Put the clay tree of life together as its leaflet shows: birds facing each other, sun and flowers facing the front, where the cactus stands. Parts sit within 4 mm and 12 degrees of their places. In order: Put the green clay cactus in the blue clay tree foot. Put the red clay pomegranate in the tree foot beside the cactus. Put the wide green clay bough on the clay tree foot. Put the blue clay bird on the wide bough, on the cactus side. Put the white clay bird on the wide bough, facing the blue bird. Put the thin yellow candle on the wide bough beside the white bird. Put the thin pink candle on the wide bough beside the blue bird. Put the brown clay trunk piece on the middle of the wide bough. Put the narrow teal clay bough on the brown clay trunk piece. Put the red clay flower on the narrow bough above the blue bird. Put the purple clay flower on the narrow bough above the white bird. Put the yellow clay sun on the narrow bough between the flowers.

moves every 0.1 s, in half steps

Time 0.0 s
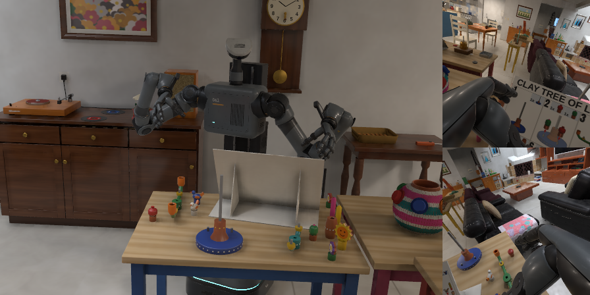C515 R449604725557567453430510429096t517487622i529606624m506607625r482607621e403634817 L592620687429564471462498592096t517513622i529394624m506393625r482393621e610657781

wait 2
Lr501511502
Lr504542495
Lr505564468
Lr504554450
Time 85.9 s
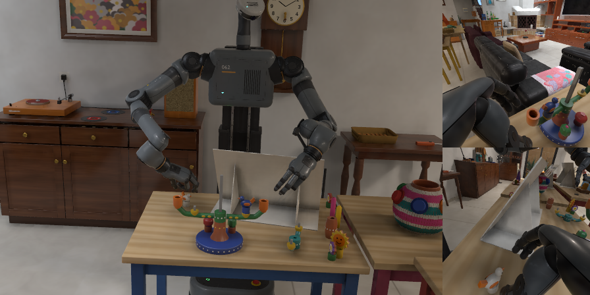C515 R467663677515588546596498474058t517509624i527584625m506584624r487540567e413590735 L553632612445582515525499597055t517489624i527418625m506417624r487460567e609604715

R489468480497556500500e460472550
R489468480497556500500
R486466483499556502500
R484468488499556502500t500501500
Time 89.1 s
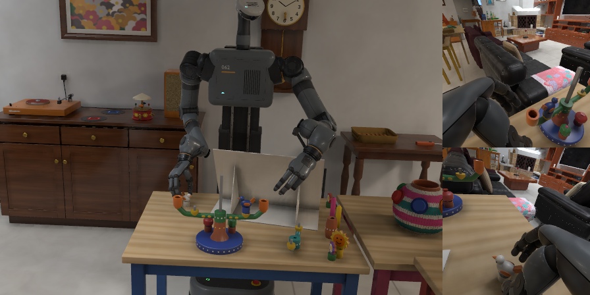C515 R467676691528592472429500429040t517520623i526576625m506576624r487540565e462613809 L553632612445582514525499597055t517489624i527418625m506417624r487460567e609605715

R515526486t500508499i500495499m500495499e484510478
R508516491t500498500i500499500m500500501r500500502e485506487
R501506498m500501500
hold
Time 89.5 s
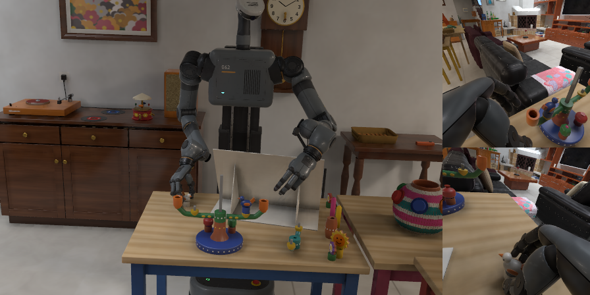C515 R469679689528592472429500429038t517520623i526575625m506575625r487540567e459614806 L553632612445582514525499597055t517489624i527418625m506417624r487460567e609604715

hold
Rt500502500i500497500m500497500
Rt500508500i499492500m500491500
Rt500511500i499488500m500488500
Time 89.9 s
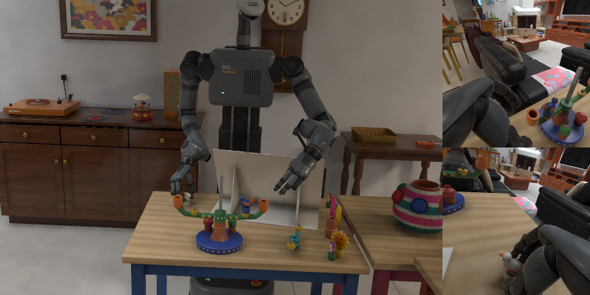C515 R469679689528592472429500429030t517523623i526570625m506570625r487540567e459614806 L553632612445582514525499597055t517489624i527418625m506417624r487460567e609604715

Rt500510500i499488500m500488500
Rt500509500i499494500m500495500
Rt500498500i500498499m500498500
Rt501510497i499493498m500496498r500500498
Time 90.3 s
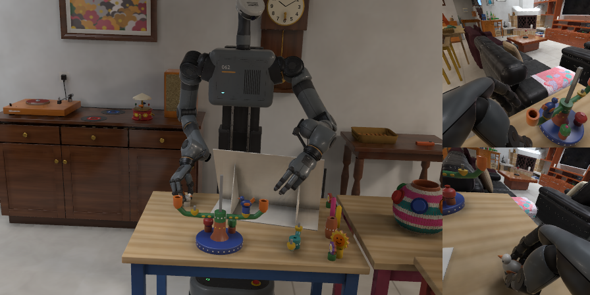C515 R469679689528592472429500429020t517528624i525564625m506563625r487540567e459614806 L553632612445582514525499597055t517489624i527418625m506417624r487460567e609604715

Rt503522492i499486495m500489495r500500497
Rt504532487i499482494m500486493
Rm500486493r500500497
Rt504528489i499482494m500485493r500500497
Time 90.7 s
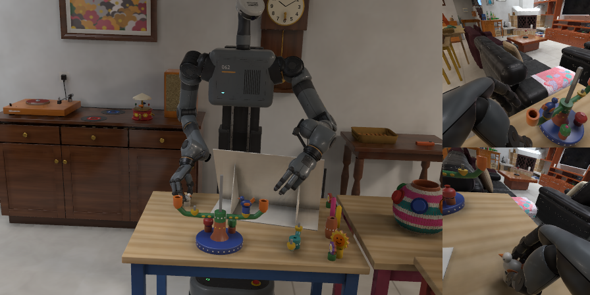C515 R469679689528592472429500429015t516531622i525564625m506562625r487540563e459614806 L553632612445582514525499597055t517489624i527418625m506417624r487460567e609604715

Rt503520493i499485495m500488495
Rr500500497
R500498500r500500497
R500484500
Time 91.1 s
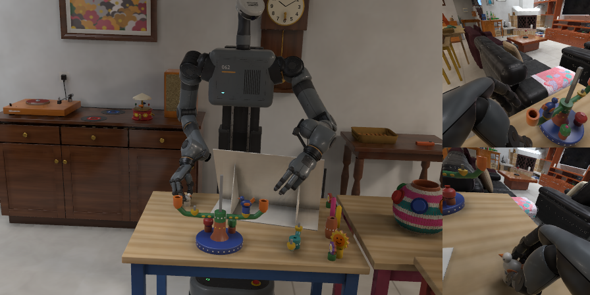C515 R469678689528592472429500429015t517531623i525564625m506562625r487540560e459614806 L553632612445582514525499597055t517489624i527418625m506417624r487460567e609604715

R501464498r500501497
R502438486500492500500
R505420467500484500500
R508416436500476500500t503522492i499484494m500488494r500501499e435518438
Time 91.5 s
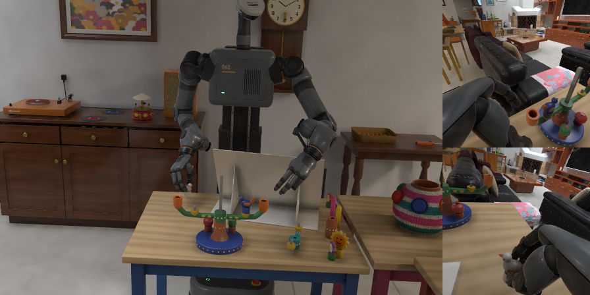C515 R469665685530592474435500424015t517531623i525564625m506562625r487541557e455614805 L553632612445582514525500597055t517489624i527418625m506417624r487460567e609604715

R512422410502470501500t503521493i499485495e428526403
R514430393502468501500t503522492i499484494r500501499e436524378
R514438386500470500500e449518369
R516446384500470500500t504526490i499482494m500486493e458508366
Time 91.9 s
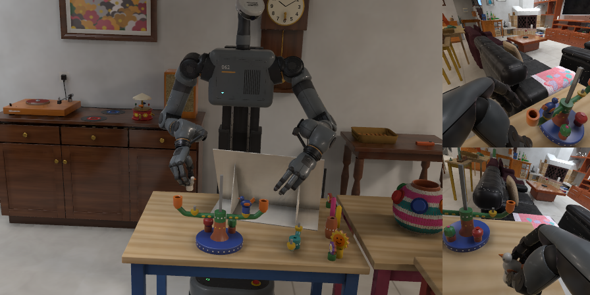C515 R473651662535592482454500411015t517531623i525563625m506562625r486542556e441619781 L553633612445582514524499597055t517489624i527418625m506417624r487460567e609604715

R519450384500470500500t504529488i498481493m500484492e466496365
R517454380500470500500t505530487i498480492e475484364
R515458378500472500500e483474367
R515464378498472499500
